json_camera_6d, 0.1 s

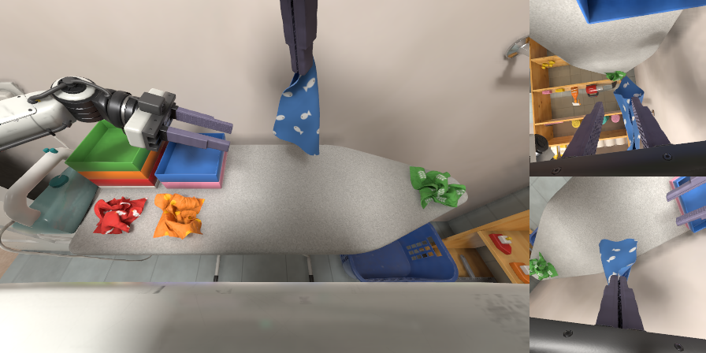R 58 -178 275, 24 31 92, -75 -54 38, 2. L -87 -89 392, 94 19 27, 0 -82 58, 46. Base. Head 0 55. Camera 1344, 0 -57 -82
{"right": {"position": [0.058, -0.178, 0.275], "rotation": [-0.615, 0.782, -0.098, -0.749, -0.542, 0.381], "gripper": 0.002}, "left": {"position": [-0.087, -0.089, 0.392], "rotation": [-0.333, 0.545, 0.769, 0.000, -0.816, 0.578], "gripper": 0.046}, "base": [0.000, 0.000, 0.000], "head": [0.001, 0.959]}

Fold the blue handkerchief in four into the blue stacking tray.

{"right": {"position": [0.058, -0.178, 0.275], "rotation": [-0.543, 0.830, -0.131, -0.812, -0.478, 0.335], "gripper": 0.000}, "left": {"position": [-0.072, -0.092, 0.389], "rotation": [-0.325, 0.546, 0.772, 0.000, -0.816, 0.578], "gripper": 0.045}, "base": [0.000, 0.000, 0.000], "head": [-0.001, 0.958]}
